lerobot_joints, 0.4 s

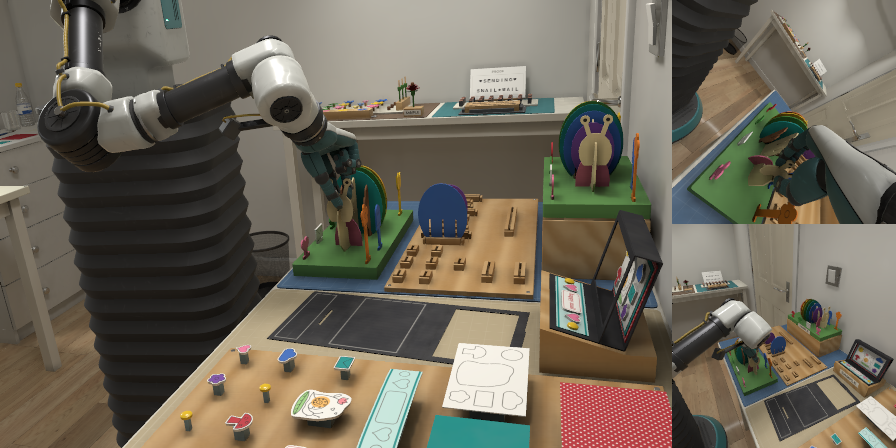R joints 9 44 103 83 -84 -77, 432 -320 109, 25 6 -97, 8 99 8, 14, tips 13 34 124, 21 58 125, 4 67 125, -10 43 56, -22 42 51. Torso joints 456. Base. Camera 605 -1265 383, -18 93 -31, 98 16 -9
{"j1.pos": 9.0, "j2.pos": 43.8, "j3.pos": 102.5, "j4.pos": 82.7, "j5.pos": -84.0, "j6.pos": -76.6, "grip.pos": 14, "thumb_x.pos": 12.8, "thumb_y.pos": 34.0, "thumb_z.pos": 123.9, "index_x.pos": 21.0, "index_y.pos": 58.1, "index_z.pos": 124.8, "middle_x.pos": 4.0, "middle_y.pos": 67.1, "middle_z.pos": 124.9, "ring_x.pos": -9.8, "ring_y.pos": 42.9, "ring_z.pos": 55.9, "little_x.pos": -22.1, "little_y.pos": 42.1, "little_z.pos": 50.7, "t1.pos": 455.7, "forward.pos": 0.0, "left.pos": 0.0, "turn_left.pos": 0.0}

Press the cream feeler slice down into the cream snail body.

{"j1.pos": 9.7, "j2.pos": 46.3, "j3.pos": 104.8, "j4.pos": 84.9, "j5.pos": -84.2, "j6.pos": -73.9, "grip.pos": 14, "thumb_x.pos": 12.8, "thumb_y.pos": 34.1, "thumb_z.pos": 123.9, "index_x.pos": 20.8, "index_y.pos": 58.6, "index_z.pos": 124.7, "middle_x.pos": 3.9, "middle_y.pos": 66.5, "middle_z.pos": 124.9, "ring_x.pos": -9.9, "ring_y.pos": 42.2, "ring_z.pos": 56.2, "little_x.pos": -21.4, "little_y.pos": 41.3, "little_z.pos": 51.4, "t1.pos": 455.7, "forward.pos": 0.0, "left.pos": 0.0, "turn_left.pos": 0.0}
